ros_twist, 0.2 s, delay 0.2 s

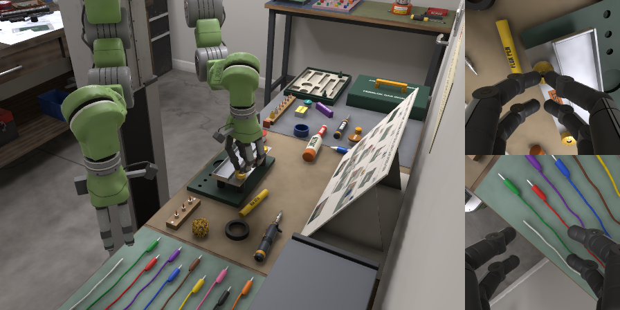R 320 -480 993, 0 0 -100, 75 -66 0, 56, tips 18 -36 147, 18 36 147, -18 36 147, -18 -36 146. L 410 -116 956, 3 7 -100, -94 33 0, 2, tips 19 9 147, 18 -9 147, -18 -10 147, -18 10 147. Base. Camera 792 -871 1551, -40 73 -56, 87 49 1

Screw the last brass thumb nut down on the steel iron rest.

right_twist: {linear: {x: -0.003, y: 0.002, z: 0.002}, angular: {x: 0.00, y: 0.00, z: 0.00}}
right_gripper: {position: 0.055}
right_thumb: {thumb_x: 0.000, thumb_y: 0.000, thumb_z: 0.000}
right_index: {index_x: 0.000, index_y: 0.000, index_z: 0.000}
right_middle: {middle_x: 0.000, middle_y: 0.000, middle_z: 0.000}
right_ring: {ring_x: 0.000, ring_y: 0.000, ring_z: 0.000}
left_twist: {linear: {x: 0.023, y: -0.017, z: -0.007}, angular: {x: -0.02, y: 0.00, z: -1.96}}
left_gripper: {position: 0.004}
left_thumb: {thumb_x: -0.001, thumb_y: 0.006, thumb_z: 0.003}
left_index: {index_x: 0.000, index_y: -0.007, index_z: 0.003}
left_middle: {middle_x: 0.000, middle_y: 0.000, middle_z: 0.000}
left_ring: {ring_x: 0.000, ring_y: 0.000, ring_z: 0.000}
cmd_vel: {linear: {x: 0.000, y: 0.000}, angular: {z: 0.00}}
